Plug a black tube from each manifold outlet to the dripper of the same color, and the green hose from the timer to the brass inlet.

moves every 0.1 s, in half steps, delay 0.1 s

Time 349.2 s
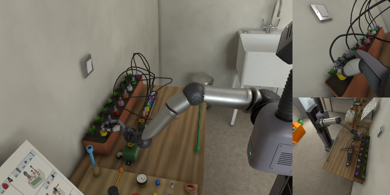C534 R447666443401509495494491599005t516531604i523549606m504550607r492535547e543615427

R499498498
R500498500
hold
hold
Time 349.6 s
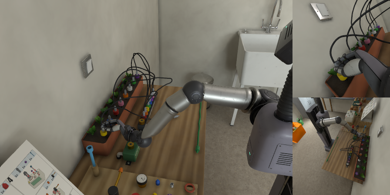C534 R447666443401510494494492599005t515531605i522548606m504549607r492535547e543614427

R501500497
hold
hold
R493498516t500519492i496488495m500487493
R487494529500500496500t499508496i498496497m501495496r500499503
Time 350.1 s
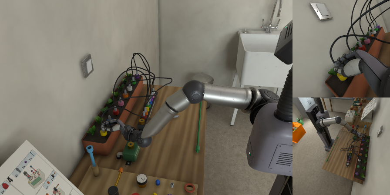C534 R447666443401510494494492599005t515531605i522548606m504549607r492535547e543614428

R485486533499504471500t498497499i499504499m501504498r500499504
R485476525499508440500t497495500i498509500m501510500r500498506
R487470517498510422500t497497499i499510501m501510501r500499505
R490468506496508416500r500500504
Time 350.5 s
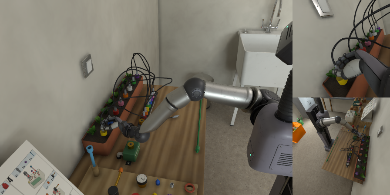C534 R444665447405530497495494600021t514519605i520553605m505553605r492533552e545607429

R492466498497504418500t498505499i500502500
R491466496497504418500t499507499
R493472497494502429500t500507499
R498486497494500452500t500505499
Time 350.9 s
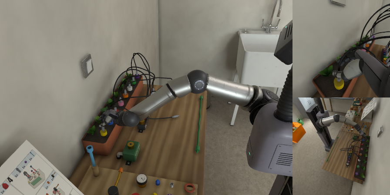C534 R443661447428569501498497600022t511522604i520556605m505556605r492534555e545607432

hold
Rt501500500
hold
hold
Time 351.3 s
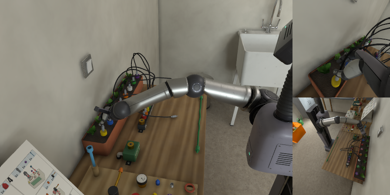C534 R443661447439580499497500600020t513524604i520556605m505556605r492534555e544610432

Ri500499500
hold
Rt500499501
hold
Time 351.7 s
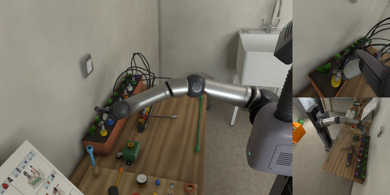C534 R443661447439579499497499600020t513523604i520555605m505556605r492534555e544610432

Ri500501500
R504498495t500505500i500495500m500496500
R511498484499496498500t500506499
R517498474499494498500t500506499i500495500m500496500
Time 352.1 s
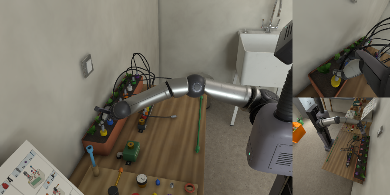C534 R444660447439579499497499600017t513524605i520553605m505555605r492534555e545609432

R516498476499494498500t500506500i500495500m500495500
R511496484t499504500i500495500
Rt499504500i500495500m500495500
R502498496t499505500i500494500m500495500
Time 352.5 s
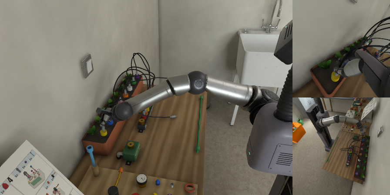C534 R446660444440580496494500600005t514530605i520547605m505549605r492534555e546606432

Rt499505500i500494500m500495500
Rt499506500i500494499m500495500
Rt499506499i499495498m500500499
Rt500509497i498495498m499496498
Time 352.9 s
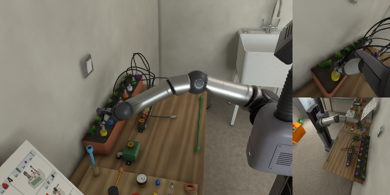C534 R446660443440580496494500600000t513532606i521542605m506546606r492534555e546606432

Rt500513495i498493497m499493497r500500498
Rt501516494i497492497m499490496
Rr500500497
hold
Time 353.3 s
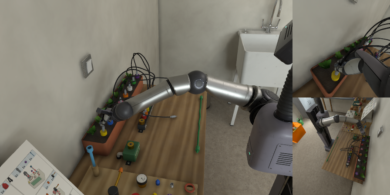C534 R446660443440580496494500600000t513533605i520539605m505546606r492534553e546606432

Rr500500498
Rr500500498
Rr500500498
R501504497r500500498
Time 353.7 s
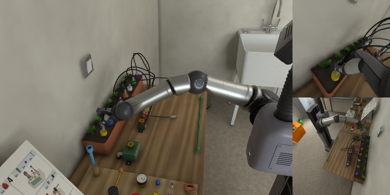C534 R446660443440580496494500600000t513533605i520539605m506546606r492534550e546606432

R497510495r500500498
R497518495t501517494r500501498
R497524495t501518493i498493497
R497526495m499490496
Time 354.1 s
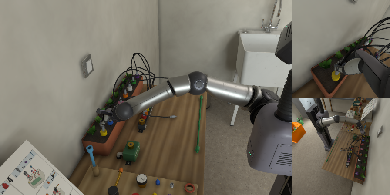C534 R445661443439580497494500600000t513533605i520539605m506546606r492535548e545607432

Rr500501499
hold
hold
R491528493
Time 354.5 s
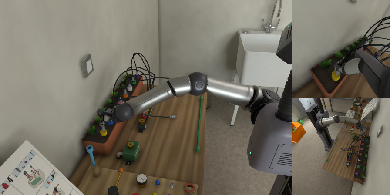C534 R446661443439579497494499600000t513534605i520538604m506546606r492536547e545608432

R489534493
R489538493
R491540493
hold
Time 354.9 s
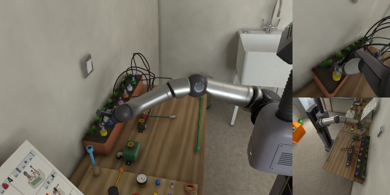C534 R445663443439579497494499600000t513534605i520538604m506546606r492536547e544610431

R496530493
R497520495
R497512495
hold
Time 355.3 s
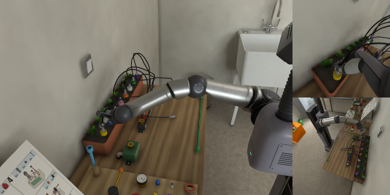C534 R444662443439579497494499600000t513534605i520538604m506546606r492536547e544610431

R497512495
hold
hold
R492504514i497495498m499490496
R488496531t500511496i499500500m499495498r500500501
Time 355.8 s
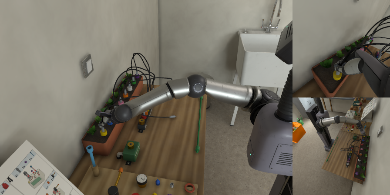C534 R444662443440580497494500600000t513534605i520538604m506546606r492536547e544610431

R489494532t500498498i500510501m500504499r500499504
R494494525t499491499i501515502m500510500r500500506
R503488517t500490500i501516501m500512501r500500506
R514478508500500504500t500493499i500513499r500499504
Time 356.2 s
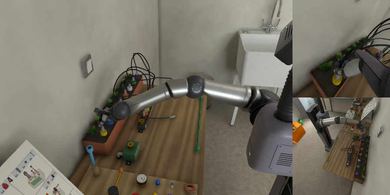C534 R443662447440580496494500600016t513524605i520552606m505553605r492535553e544610433

R529476501500500516500t500496499i499509498
R546478498500500528500r500499501
R572484496500496542500e549394489
R596490493502490546500t500507499m500497499e558390472
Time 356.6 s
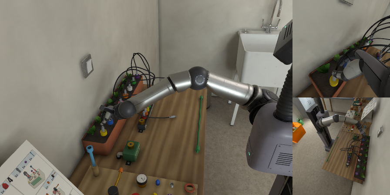C534 R448658447430571497494498600026t513519604i519560604m505556606r492534555e549598434

R618504487508478528500t501518496i500494500m500492497r500500498e561398470
R629514481514470503500t503530489i499486498m500486494
R626522476520464479500t499496501i501498501m500503501r500500501
R618526476525464464500i501502502
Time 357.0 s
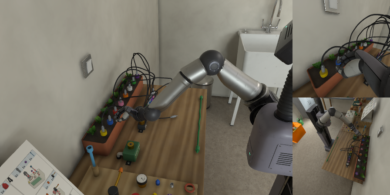C534 R468659444425565490479490597000t514539599i519552604m505547602r492534554e559583430

R611528482526466454500
R608528493526468450500t500493502
R609528514525470448500
R610528536523474449500
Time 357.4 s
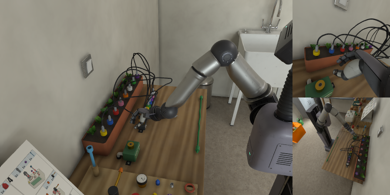C534 R487664443447584489458485589021t513523604i520556606m505556605r492534556e568574427

R613530563521478453500
R612530582517482455500
R609532600515486458500
R606532611512488462500
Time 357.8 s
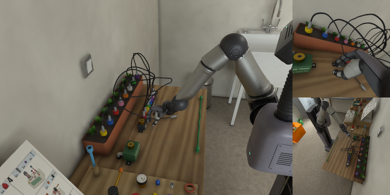C534 R506669455472596494444489582021t513523605i520556606m505556605r492534556e574570429

R604534619512490465500
R602538623509492469500
R597542626510494473500
R591546625507496477500
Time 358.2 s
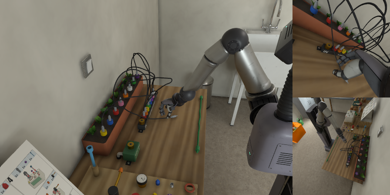C534 R523676476490600498438495579021t513523605i520556606m505556605r492534556e578570442

R580546618508496481500
R570542605505498485500
R555534584505498490500
R540526562505500492500
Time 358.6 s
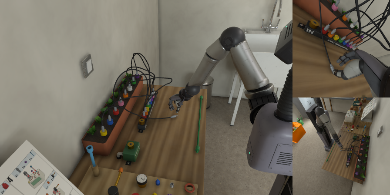C534 R536683494500600501437499577021t513523605i520556606m505556605r492534556e582574456

R522514536
hold
R504500502
hold
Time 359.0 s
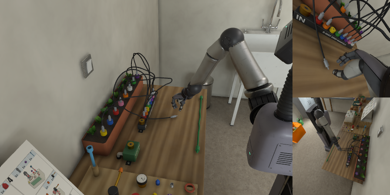C534 R539685499502600502437499577021t513523605i520556606m505556605r492534556e583576460

R502498499500500500500
hold
hold
R493504497498508501500
R486510497498518504500
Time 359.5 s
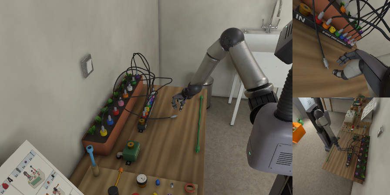C534 R539685499502600502437499577021t513523605i520556606m505556605r492534556e583576460

R478518495497532502500
R471524494497544502500
R468532493499550498500
R467536492502548496500
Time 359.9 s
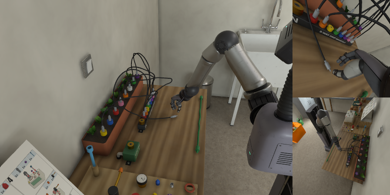C534 R536688499501600500452500588021t513523605i520556606m505556605r492534556e570580452

R472540491502538496500
R480540491502526496500
R490534495
R496526498
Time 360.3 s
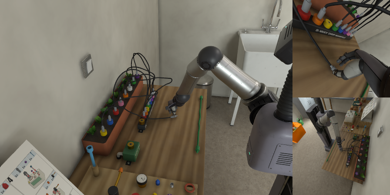C534 R531695498503600501472500596021t513523605i520556606m505556605r492534556e556589439

R500514500
R502506499
Ri500501500
hold
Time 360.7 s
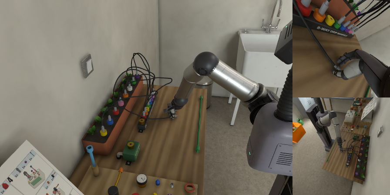C534 R531697498503600501473500596020t513523605i520555606m505556605r492534556e555591440

hold
Rt500505500i500495500m500495500
hold
Rt500505500i500494500m500495500
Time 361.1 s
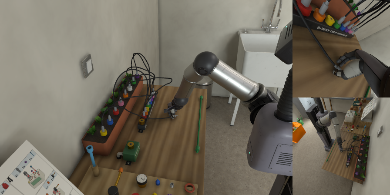C534 R531697498503600501473500596015t513526605i520554606m505552605r492534556e555591440

Rt500505500i500493500m500495500
Rt500505500i499493499m500495500
Rt500499500i499492499m500500499
Ri500493499
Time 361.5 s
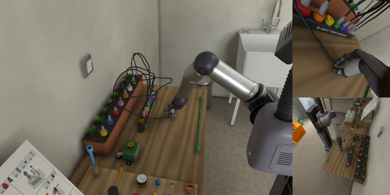C534 R531697498503600501473500596008t513528605i520548606m505550606r492534556e555591440

Rt501510497i499495498m500494498r500500499
Rt502519494i498492497m500490497r500500497
Rt503525490i497490495m499488495
hold
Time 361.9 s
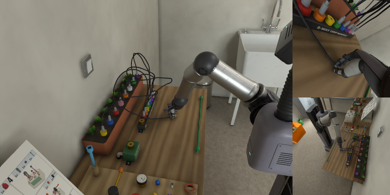C534 R531697498503600501473500596006t512529605i520546606m506549606r492534553e555591440

Rr500500498
Rr500500498
Rr500500498
R499492498499500503500
R495476499499500510500r500500498
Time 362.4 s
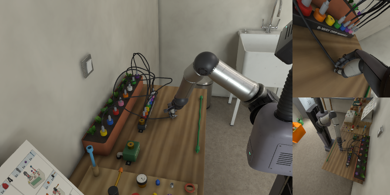C534 R531697498503600501473500596006t512529605i520546605m504549606r492534551e555591440

R488454500497500523500
R483432499498498536500
R477426497497496549500r500501498
R470430497500492558500
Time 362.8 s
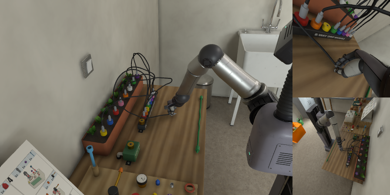C534 R529690498490600500473497596006t512529604i520546605m504549606r492534549e568581451

R465442496501490564500
R463450497503488568500
R464458498505490570500r499501499
R467466499504494570500e606586611
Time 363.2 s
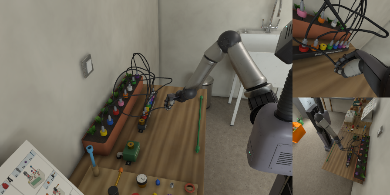C534 R522681498456590499471486595006t512529604i520546605m504549606r492535547e591584473

R470474504502500569500
R474480511499506568500
R477486516496514568500
R480494521491520563500
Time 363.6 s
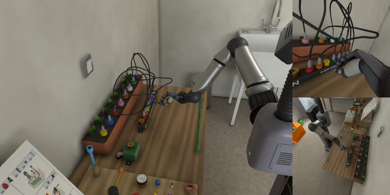C534 R516675499425566501479475595006t512529604i520546605m504549606r491536547e603601487

R480498526488526561500
R481500530481530558500
R470504532477532556500
R453506531474530553500
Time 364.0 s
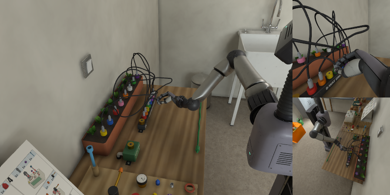C534 R512674504407537509502479598006t512529604i520546605m504549606r491536547e603616492

R438514525476524549500
R429522517482516544500
R438528509491508536500
R455528503501504525500
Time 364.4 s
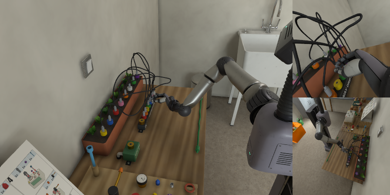C534 R502676509403512519518494598006t512529604i520546605m504549606r491536547e587622489

R477522500505502516500
R492512498505500509500
hold
hold
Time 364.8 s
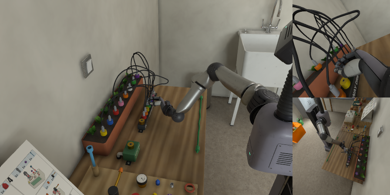C534 R498679510402502520520494598006t512529604i520546605m505549606r491536547e581626487

hold
hold
hold
hold
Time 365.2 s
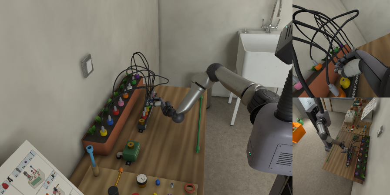C534 R498679510402501520520494598006t512529604i520546605m505549606r491536547e581626487

hold
hold
R494500494496498493500
R494502490491496489500
R492502486487494487500
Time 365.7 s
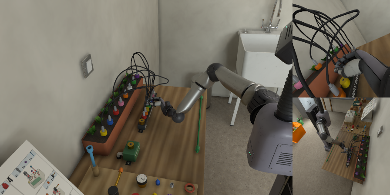C534 R498679509402504520519495598006t512529604i520546605m505549606r491536547e582625487

R491502485487494487500
R495504487489496490500
R498504492
R500506496
